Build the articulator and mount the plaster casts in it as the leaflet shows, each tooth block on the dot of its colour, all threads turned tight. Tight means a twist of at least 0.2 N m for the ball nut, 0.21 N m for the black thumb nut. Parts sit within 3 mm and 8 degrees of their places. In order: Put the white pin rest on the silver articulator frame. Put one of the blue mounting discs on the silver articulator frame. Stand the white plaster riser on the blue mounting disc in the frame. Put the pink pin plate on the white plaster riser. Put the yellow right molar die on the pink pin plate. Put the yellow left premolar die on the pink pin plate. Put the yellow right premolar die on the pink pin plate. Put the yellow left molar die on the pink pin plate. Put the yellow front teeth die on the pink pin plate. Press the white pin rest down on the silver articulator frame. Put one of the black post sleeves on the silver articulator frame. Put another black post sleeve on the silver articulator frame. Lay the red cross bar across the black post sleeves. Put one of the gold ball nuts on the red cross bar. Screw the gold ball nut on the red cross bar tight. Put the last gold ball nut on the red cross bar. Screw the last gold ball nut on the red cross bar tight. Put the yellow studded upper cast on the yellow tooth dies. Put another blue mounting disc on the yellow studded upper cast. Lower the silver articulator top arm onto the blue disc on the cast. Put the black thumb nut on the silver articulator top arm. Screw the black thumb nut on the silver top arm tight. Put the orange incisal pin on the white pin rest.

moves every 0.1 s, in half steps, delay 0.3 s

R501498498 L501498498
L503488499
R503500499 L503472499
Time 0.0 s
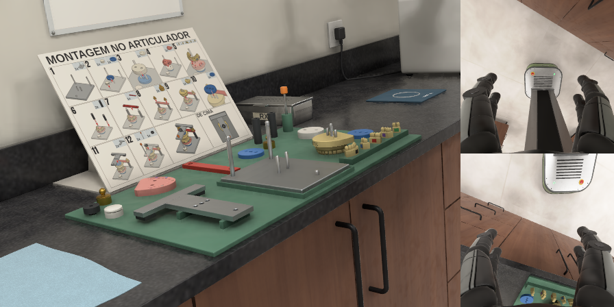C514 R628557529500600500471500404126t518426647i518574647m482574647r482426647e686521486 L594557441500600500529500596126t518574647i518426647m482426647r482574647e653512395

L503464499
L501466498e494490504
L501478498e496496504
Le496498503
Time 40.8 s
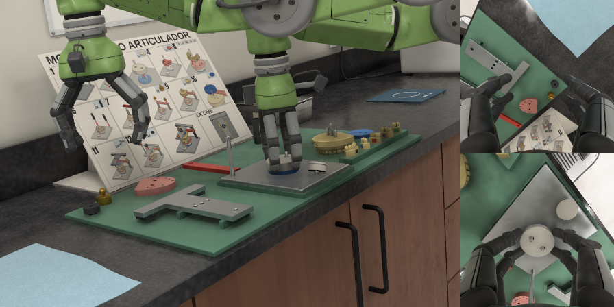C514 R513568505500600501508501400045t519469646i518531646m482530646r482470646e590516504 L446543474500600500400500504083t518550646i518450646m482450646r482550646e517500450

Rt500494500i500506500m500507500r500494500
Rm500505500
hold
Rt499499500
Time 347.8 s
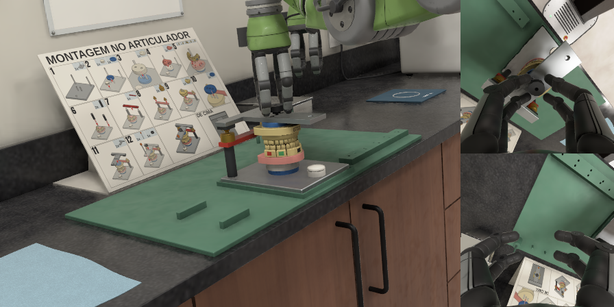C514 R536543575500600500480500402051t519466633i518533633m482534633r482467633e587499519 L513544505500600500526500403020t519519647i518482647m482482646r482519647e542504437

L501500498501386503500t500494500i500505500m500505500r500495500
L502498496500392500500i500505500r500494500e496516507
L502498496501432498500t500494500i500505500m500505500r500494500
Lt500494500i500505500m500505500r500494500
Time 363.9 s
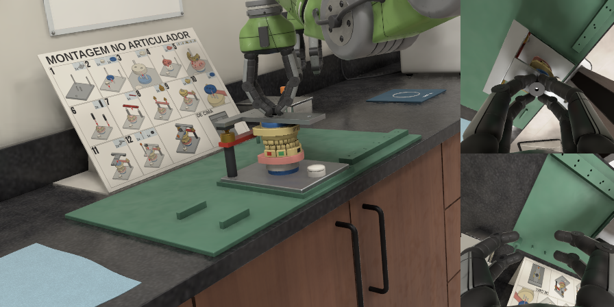C514 R536543575500600500480500402051t519466633i518533633m482534633r482467633e587499519 L513544505500600500598500482002t519508647i518491648m482489648r482508647e541509438

L502500496500606500500t500485492i500525486m500524487r500477487
L502498496500610500500t499483490i500528483m500526484r500474484
L502498496500610500500t499480488i500531480m500529481r500471481
L501500498500610500500i500532479m500531480r500469480
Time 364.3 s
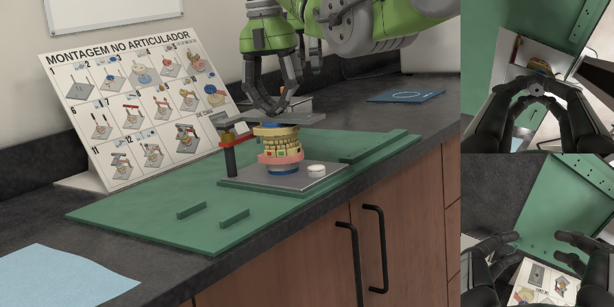C514 R536543575500600500480500402051t519466633i518533633m482534633r482467633e586499519 L513545505500600500583500444000t519504645i518494646m482495645r482505645e542507438

L499498497500610500500
L499498497500610500500
L499498497500610500500t500481489m500527482
L501498498500608500500e500494500
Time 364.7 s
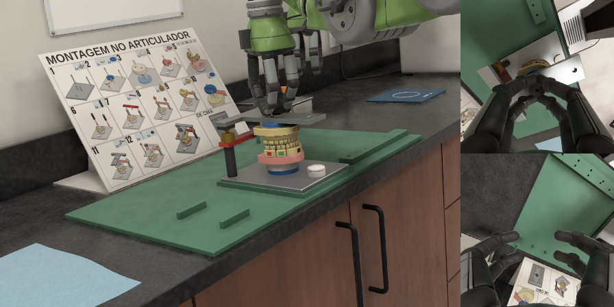C514 R536543575500600500480500402051t519466633i518533633m482534633r482467633e586499519 L513545505500600500517500402000t519502644i518496645m482498644r482504645e542503437

L501498498501608498500r500470479e500500500
L501498498501610498500t499481488i500531479e499502502
L501498498500610500500t499481488e499502502
L501498498500610500500e499502502
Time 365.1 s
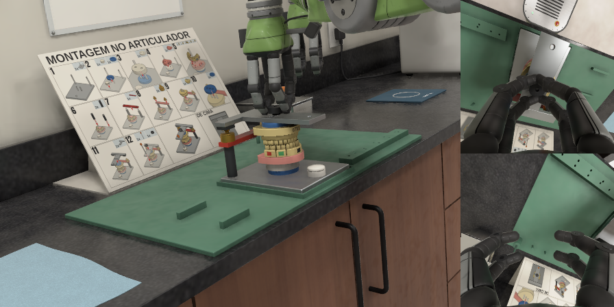C514 R536543575500600500480500402051t519466633i518533633m482534633r482467633e586499519 L513545505499600500450499414000t519502644i518495645m482498644r482504645e543501436

L501498498500610500500e500500500
L499498497500610500500e500500500
L501498498500610500500e500502500
L501498498500610500500e500502500
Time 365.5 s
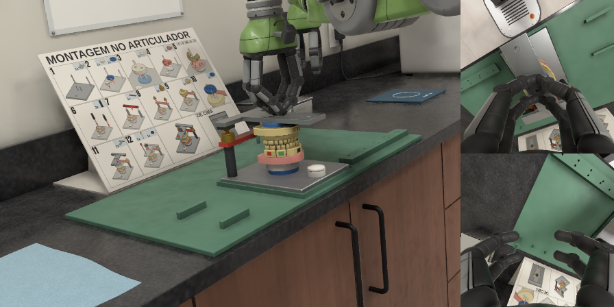C514 R536543575500600500480500402051t519466633i518533633m482534633r482467633e586499519 L513545505500600500401500485000t520502644i518495646m482499644r482504645e542501436

L501498498500610500500e500500500
L500498496500610500500e500500500
L499498497500610500500e500500500
L501498498500610500500e500498500
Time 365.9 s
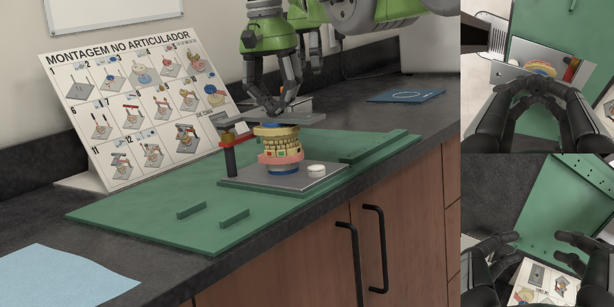C514 R536543575500600500480500402051t519466633i518533633m482534633r482467633e586500519 L513545505500600500415500553000t520502644i518494646m482499644r482505645e542501436

L501498498501610498500i500533478m500527482e500498500
L499498497501610498500r500469479e498502499
L499498497500610500500e500504500
L501498498500610500500e500502500
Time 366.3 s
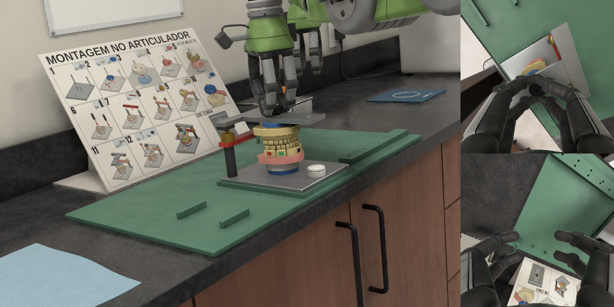C514 R536543575500600500480500402051t519466633i518533633m482534633r482467633e586499519 L513545505499600499489501599000t520501644i518494646m482499644r482505645e543501436

L501498498500610500500e500498500
L499498497501610498500e498498499
L500498496501610498500
L501498498500602500500t499484490e501490498
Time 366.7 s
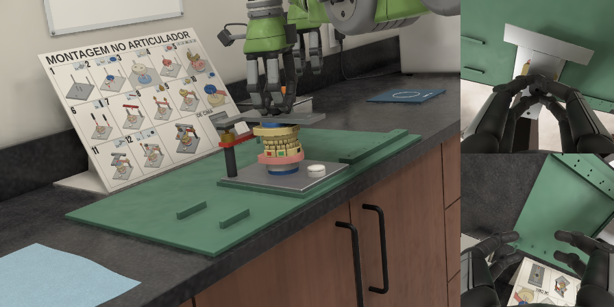C514 R536543575500600500480500402051t519466633i518533633m482534633r482467633e586499519 L513545505499600500563501578000t520501644i518493647m482499644r482506646e543501436

L501496498500566500500t499491494i500524485m500517489r500477486
Lt499506501i500505495m500498499r500496496
L501496498t499517503i500491499m500484503r500510500
L501496498500500500500t499517504i500488500m500483503r500512501
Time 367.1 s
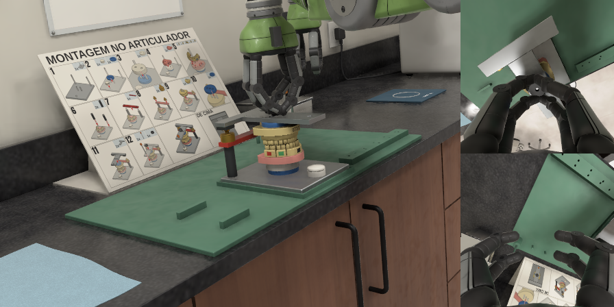C514 R536543575500600500480500402051t519466633i518533633m482534633r482467633e586499519 L513545505499600500599501514000t520500643i518493647m482499643r482506646e543500436

Lt499516503i500486502m500482504r500514502
Lt499507501m500489502
L502500496500492500500t500501500i500498500m500497500r500503500
L502500496500456500500m500501500
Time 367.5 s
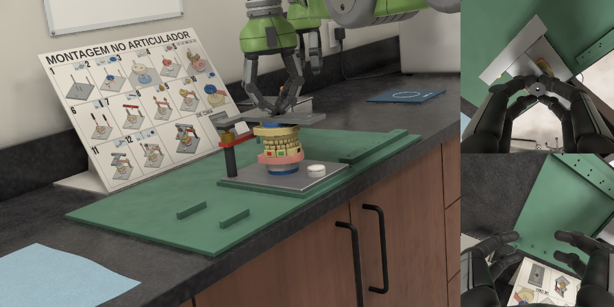C514 R536543575500600500480500402051t519466633i518533633m482534633r482467633e586499519 L512544505500600500600500509014t519515646i518486646m482487646r482514646e543499436

L502500496500416500500i500501500r500499500
L501498498500396500500
L501498498500392500500
L501498498500392500500
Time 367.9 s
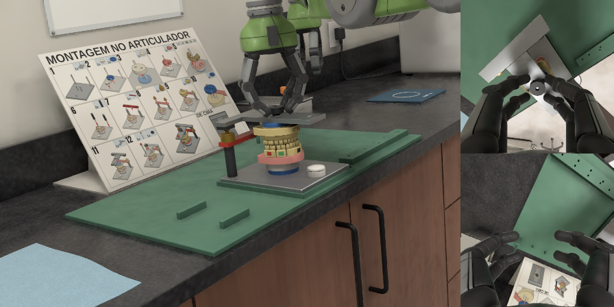C514 R536543575500600500480500402051t519466633i518533633m482534633r482467633e586499519 L513545505500600500595500530021t519519647i518481646m482481647r482519646e543501436

L501500498500392500500e497510505
L502500496499390502500e498502504
L502498496499390502500e499498502
L501498498502392501500e498500504
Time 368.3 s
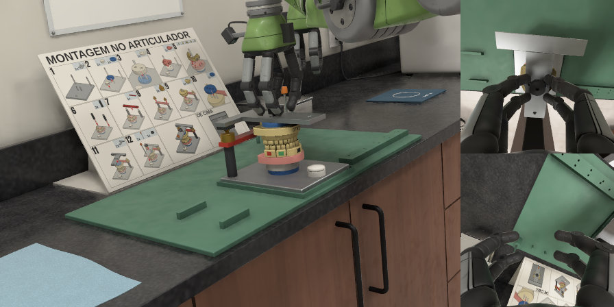C514 R536543575500600500480500402051t519466633i518533633m482534633r482467633e586499519 L513544505500600500546500589021t519518646i518482646m482482647r482518646e542504437

L499500497502392501500e498500504
L502500496500392500500e499500502
L501498498500392500500e498498504
L501498498500392500500e498498504
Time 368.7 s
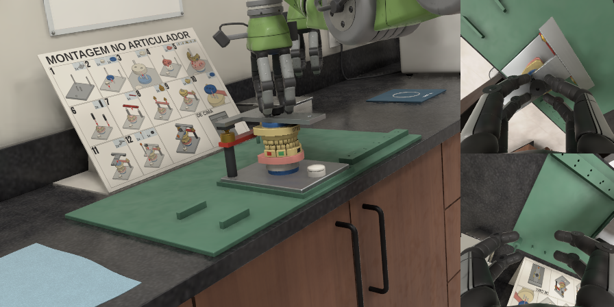C514 R536543575500600500480500402051t519466633i518533633m482534633r482467633e586499519 L513544505500600500469500595021t519518646i518482646m482482647r482518646e542505437

L501500498500390500500e498500504
L502500496500390500500e498500504
L502498496500392500500e498500504
L501498498500392500500e499500502
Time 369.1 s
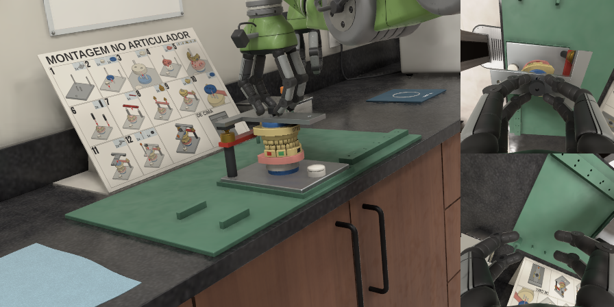C514 R536543575500600500480500402051t519466633i518533633m482534633r482467633e586499519 L513544505500600500410500544021t519518646i518482646m482482647r482518646e542504437

L501500498500392500500e498500504
L501500498500390500500e499500502
L499498497500390500500e499500502
L499498497500392500500e499500502
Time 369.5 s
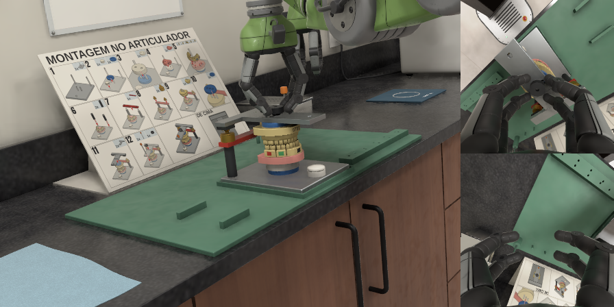C514 R536543575500600500480500402051t519466633i518533633m482534633r482467633e586499519 L513545505500600500405500467021t519518646i518482646m482482647r482518646e542504437

L501498498500392500500e499500502
L501498498502390501500e499500502
L502498496502390501500e499500502
L502498496500392500500e499500502
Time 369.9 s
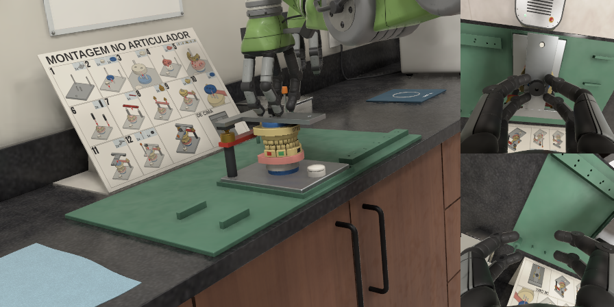C514 R536543575500600500480500402051t519466633i518533633m482534633r482467633e586499519 L513545505500600500457500410021t519518646i518482646m482482647r482518646e542504437

L502500496500392500500t500497500i500502500m500503500r500498500e498498504
L501500498500392500500t500495500i500504500m500505500r500496500e498500504
L501500498500398500500i500504500m500505500r500496500
L501500498500436500500t500495500i500504500m500505500r500496500
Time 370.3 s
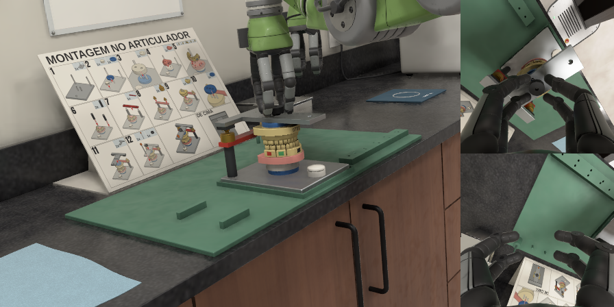C514 R536543575500600500480500402051t519466633i518533633m482534633r482467633e586499519 L513544505500600500535500406020t519518646i518482646m482482647r482518646e542504437

L499502497502476501500t500495500i500504500m500505500r500496500
Lt500495500i500504500m500505500r500496500
L502500496500500500500t500495500i500505500m500505500r500496500
Lt500495500i500505500m500505500r500496500
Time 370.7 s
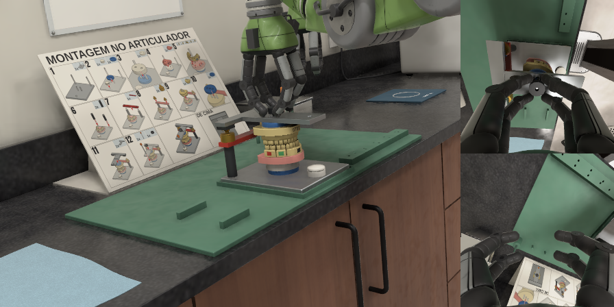C514 R536543575500600500480500402051t519466633i518533633m482534633r482467633e586499519 L513545505500600500580500441010t519512647i518486646m482488647r482514646e542506437

Lt500495500i500505500m500505500r500495500
Li500505500r500495500
Li500505500r500495500
Lt500493497i500509496m500510496r500492497
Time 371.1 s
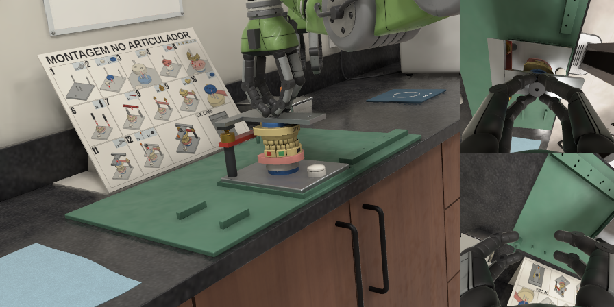C514 R536543575500600500480500402051t519466633i518533633m482534633r482467633e586499519 L513545505500600500581500441000t519507647i518491647m482492647r482510646e542506437

L502502496500510500500t500484492i500521489m500522488r500480489
L502502496500544500500t500479488i500528483m500529482r500473483
L501500498500576500500t499478486i500531479m500533478r500469479
L501498498500590500500
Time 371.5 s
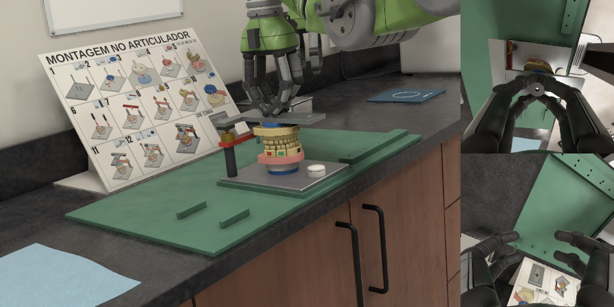C514 R536543575500600500480500402051t519466633i518533633m482534633r482467633e586499519 L513545505500600500580500440000t519505647i518493647m482494647r482507647e542506437

L502498496500592500500t498479487i500533478m500530479r500468479
L502498496500592500500i500533478
L499498497500592500500
L499498497500592500500r500467478e499492502
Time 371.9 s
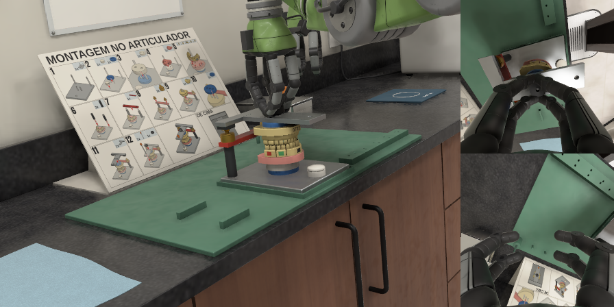C514 R536543575500600500480500402051t519466633i518533633m482534633r482467633e586499519 L513545505500600500539500408000t520500644i518494646m482499645r482506646e542503436

L502498496500590500500e499498502
L502498496500592500500
Re499498502 L501498498500580500500e498504504
L502500496500548500500
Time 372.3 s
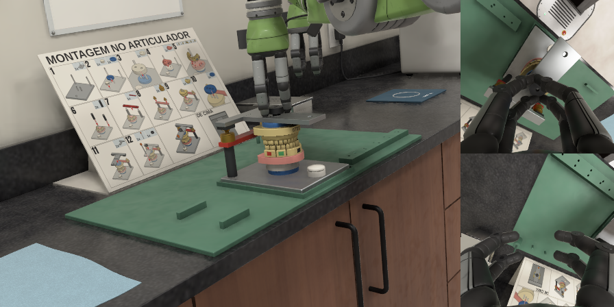C514 R536543575500600500480500402051t519466633i518533633m482534633r482467633e586499519 L513545505500600500481500402000t520499644i518493647m482500645r482506646e542502436

hold
Li500536476
hold
L501500498499504502500
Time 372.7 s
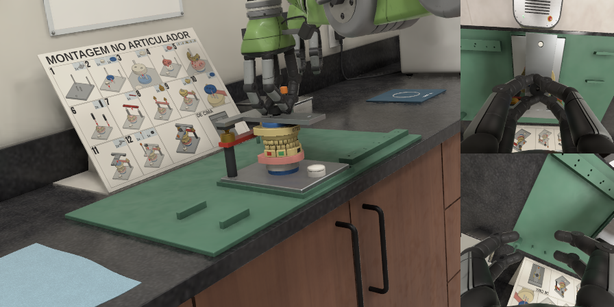C514 R536543575500600500480500402051t519466633i518533633m482534633r482467633e587499519 L513545505500600500433500426000t520499644i518492647m482500644r482507647e542502436

L501500498499518502500
L501500498500532500500t499482488
L502500496502538501500r500464476
L500502496502534501500i500537475
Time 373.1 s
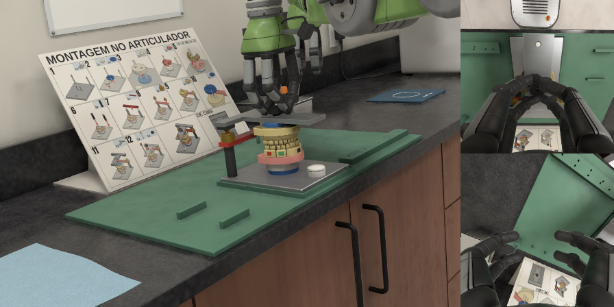C514 R536543575500600500480500402051t519466633i518533633m482534633r482467633e587499519 L513545505500600499429499430000t520498644i518491648m482501644r482508647e542501436

L500502496500520500500
hold
L501502498
hold
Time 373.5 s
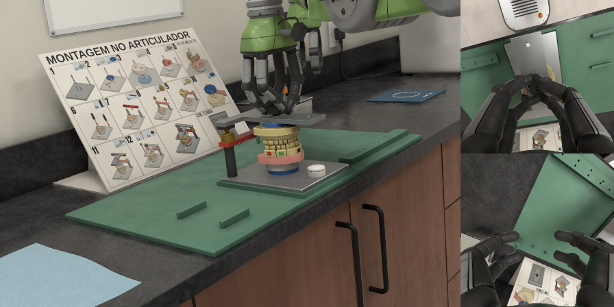C514 R536543575500600500480500402051t519466633i518533633m482534633r482467633e586499519 L513545505500600500415500447000t520498643i518490648m482501644r482509648e543501436

L502502496500506500500
L502502496500518500500
L501502498500530500500
L501502498500538500500
L500502496500536500500
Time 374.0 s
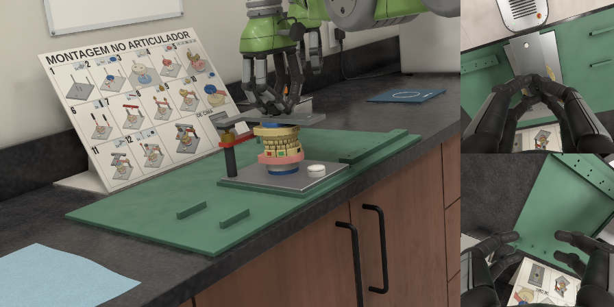C514 R536543575500600500480500402051t519466633i518533633m482534633r482467633e586499519 L513545505500600500414500450000t520498643i518490648m482501644r482509648e543500436

hold
L502502496502506501500
hold
hold
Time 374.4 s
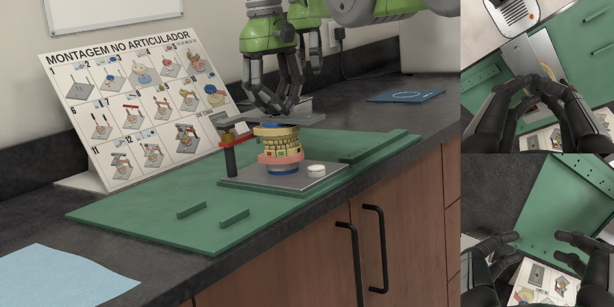C514 R536543575500600500480500402051t519466633i518533633m482534633r482467633e586499519 L513545505500600500405500470000t520497643i518490648m482501644r482509648e543499436

L499502497500516500500
L501502498500532500500
L501502498500538500500
L502502496499536502500
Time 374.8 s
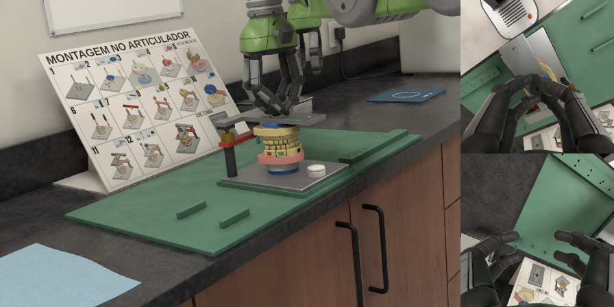C514 R536543575500600500480500402051t519466633i518533633m482534633r482467633e586499519 L513545505500600500404500473000t520497643i518490648m482501644r482509648e543499435

L500502496499524502500
L499502497500510500500
hold
hold
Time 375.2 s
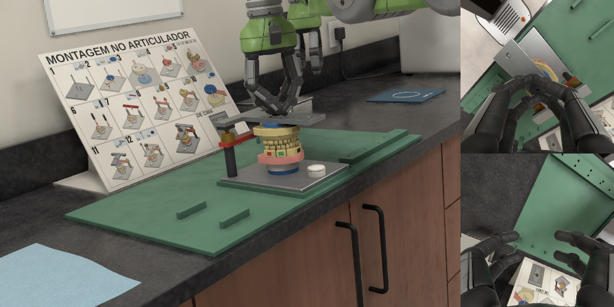C514 R536543575500600500480500402051t519466633i518533633m482534633r482467633e586499519 L513545505500600500400500498000t520497643i518490648m482501643r482510648e543498435

L500502496502516501500
L500502496500532500500e499508502
L499502497500538500500m500527481
L501502498500536500500
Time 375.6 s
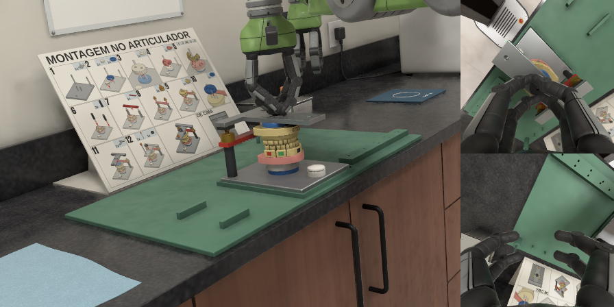C514 R536543575500600500480500402051t519466633i518533633m482534633r482467633e586499519 L513545505500600500400500501000t520497643i518490648m482501643r482510648e543498435

L499502497500524500500t498484490
hold
hold
L499502497502516501500
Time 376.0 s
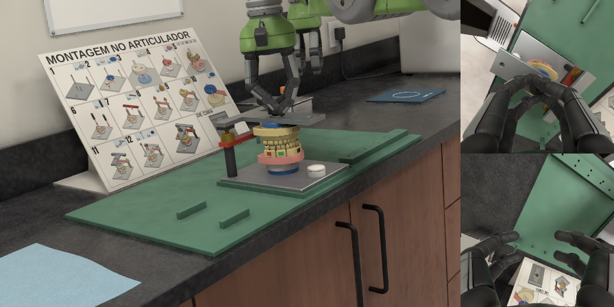C514 R536543575500600500480500402051t519466633i518533633m482534633r482467633e586499519 L513545505500600500403500526000t520496642i518489648m482502643r482510648e543498436

L499502497502532501500
L499502497500540500500
L499502497500538500500
L499502497500524500500
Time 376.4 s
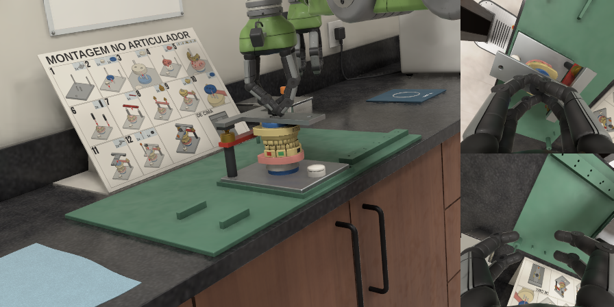C514 R536543575500600500480500402051t519466633i518533633m482534633r482467633e586499519 L513545505500600500405500531000t520496642i518489648m482502643r482510648e543498435

hold
Lt499486491
Lm500526482r500463476
L499502497502504501500
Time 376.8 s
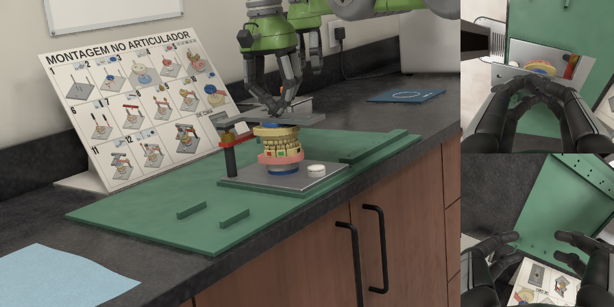C514 R536543575500600500480500402051t519466633i518533633m482534633r482467633e586499519 L513545505500600500415500552000t520496642i518489648m482502643r482510648e543497435

L499502497502516501500m500527481r500463475e499510502
L499502497500530500500
L499502497499538502500
L498502499500538500500
L496502498502524501500t498486491
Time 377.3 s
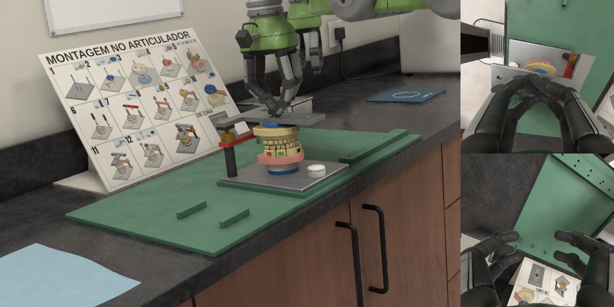C514 R536543575500600500480500402051t519466633i518533633m482534633r482467633e586500519 L513545505500600500419500559000t520496642i518489648m482502643r482510648e543498435

hold
L498502499500502500500
hold
hold
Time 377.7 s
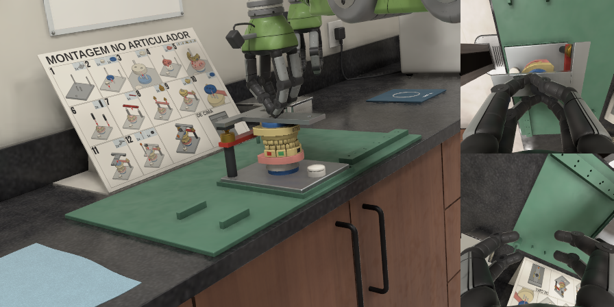C514 R536543575500600500480500402051t519466633i518533633m482534633r482467633e586500520 L513545505500600500433500574000t520495642i518489648m482501643r482510648e543498435

hold
hold
hold
L498502499502516501500
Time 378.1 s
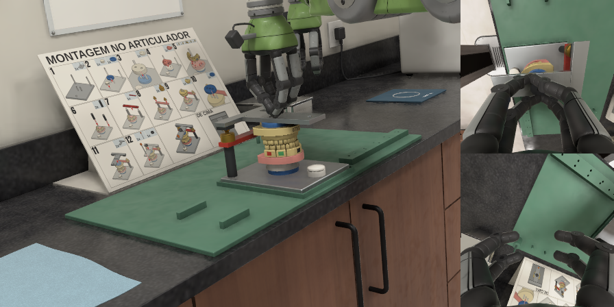C514 R536543575500600500480500402051t519466633i518533633m482534633r482467633e586500520 L513545505500600500433500574000t520495642i518489648m482501643r482510648e543498435

L498502499502532501500
L498502499500538500500
L497502501500536500500r500464476
L497502501500524500500
hold
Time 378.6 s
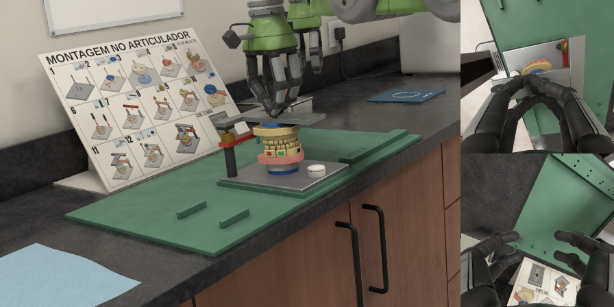C514 R536543575500600500480500402051t519466633i518533633m482534633r482467633e586500520 L513545505499600500444500583000t520494641i518488648m482502643r482509647e543498435

hold
Re499498502 L498502499500516500500e498512504
L497502501500532500500
L497502501500540500500m500525482
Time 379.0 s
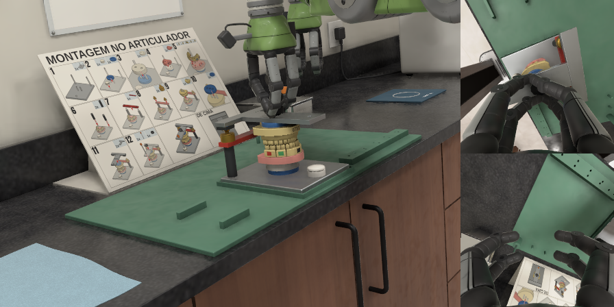C514 R536543575500600500480500402051t519466633i518533633m482534633r482467633e586500520 L513545505500600500456500590000t520494641i518488648m482503643r482510648e543498435

L497502501501538498500
L498502499503524499500
L499502497502510501500
Le499516506
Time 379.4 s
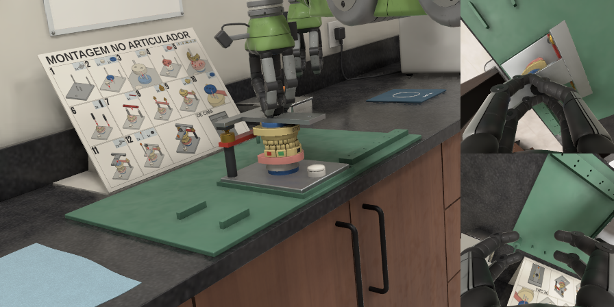C514 R536543575500600500480500402051t519466633i518533633m482534633r482467633e586500520 L513545505500600500479500598000t520495642i518488648m482503643r482510648e543498436

hold
hold
L498502499500516500500
L499502497500530500500
